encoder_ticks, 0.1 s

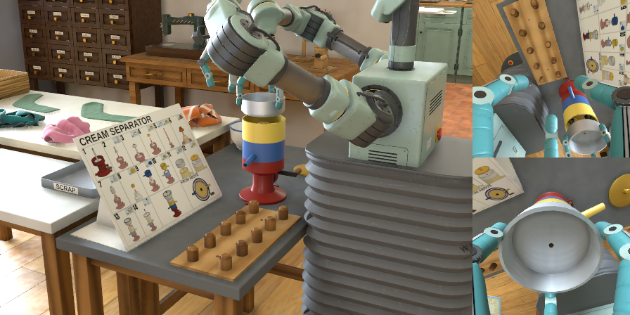R joints 113 14 -82 101 -107 122 13, 400 -1 285, 0 0 -100, -81 -58 0, 116, tips 0 -67 148, 59 32 147, -56 32 147. L joints 135 49 -94 105 -108 142 18, 371 258 382, 0 0 -100, 98 19 0, 67, tips 0 42 146, 36 -21 146, -36 -21 147. Torso joints 225. Base. Camera -325 1525 675, 45 -84 -32, -88 -47 0
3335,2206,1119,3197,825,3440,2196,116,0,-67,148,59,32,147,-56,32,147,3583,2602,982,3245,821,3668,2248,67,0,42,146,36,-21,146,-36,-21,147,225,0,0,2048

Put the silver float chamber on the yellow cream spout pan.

3333,2207,1120,3202,824,3438,2200,102,0,-47,149,27,14,146,-27,16,146,3583,2602,982,3246,821,3668,2248,68,0,42,146,36,-20,146,-37,-21,147,225,0,0,2048
